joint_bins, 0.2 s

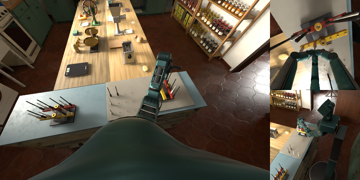R joints 26 39 86 -13 -87 -164, 561 -258 179, 1 -1 -100, -70 71 -1, 0, tips 0 -9 152, 6 4 152, -8 4 152. Torso joints 753. Base. Camera 98 -7 774, 53 -5 -85, -10 -100 0

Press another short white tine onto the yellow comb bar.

128 128 128 128 128 128 0 128 125 129 132 130 130 124 132 130 128 128 128 128
